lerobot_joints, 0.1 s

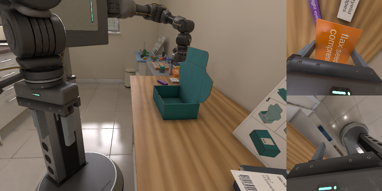R joints 103 43 -121 130 -67 -6 68, 398 -290 141, 0 0 -100, -97 -26 0, 60. L joints 96 81 -114 100 -72 -3 59, 378 586 108, 0 1 -100, 76 65 1, 108. Torso joints 784. Base. Camera 703 -441 366, -46 80 -39, 85 52 5
{"right_j1.pos": 103.1, "right_j2.pos": 43.3, "right_j3.pos": -121.0, "right_j4.pos": 130.0, "right_j5.pos": -67.0, "right_j6.pos": -6.4, "right_j7.pos": 67.9, "right_grip.pos": 54, "left_j1.pos": 96.0, "left_j2.pos": 80.6, "left_j3.pos": -113.9, "left_j4.pos": 99.7, "left_j5.pos": -72.1, "left_j6.pos": -2.7, "left_j7.pos": 58.9, "left_grip.pos": 98, "t1.pos": 784.1, "forward.pos": 0.0, "left.pos": 0.0, "turn_left.pos": 0.0}

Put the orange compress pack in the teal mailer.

{"right_j1.pos": 103.1, "right_j2.pos": 43.4, "right_j3.pos": -121.0, "right_j4.pos": 130.1, "right_j5.pos": -67.0, "right_j6.pos": -6.5, "right_j7.pos": 67.9, "right_grip.pos": 54, "left_j1.pos": 95.5, "left_j2.pos": 85.1, "left_j3.pos": -112.7, "left_j4.pos": 114.0, "left_j5.pos": -74.1, "left_j6.pos": -6.5, "left_j7.pos": 68.1, "left_grip.pos": 95, "t1.pos": 784.1, "forward.pos": 0.0, "left.pos": 0.0, "turn_left.pos": 0.0}
